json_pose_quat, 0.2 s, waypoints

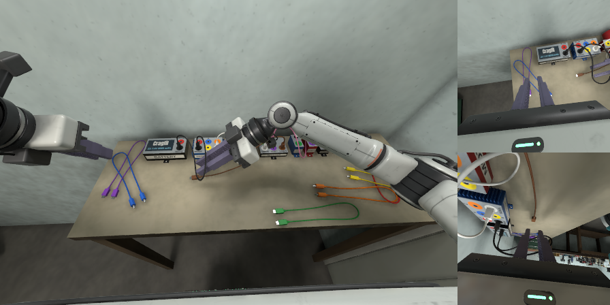R 431 64 943, -10 79 -60, -99 -12 1, 21. L 411 291 1036, 47 0 -88, 0 -100 -1, 21. Base. Head -2 50. Camera 147 -3 1339, 65 -3 -76, -4 -100 0
{"right": {"position": [0.431, 0.064, 0.943], "rotation": [0.292, -0.670, 0.593, 0.337], "gripper": 0.021}, "left": {"position": [0.411, 0.291, 1.036], "rotation": [0.003, -0.970, 0.002, -0.244], "gripper": 0.021}, "base": [0.000, 0.000, 0.000], "head": [-0.040, 0.869]}

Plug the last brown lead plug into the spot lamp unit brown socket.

{"right": {"position": [0.431, 0.072, 0.924], "rotation": [0.329, -0.645, 0.581, 0.372]}}
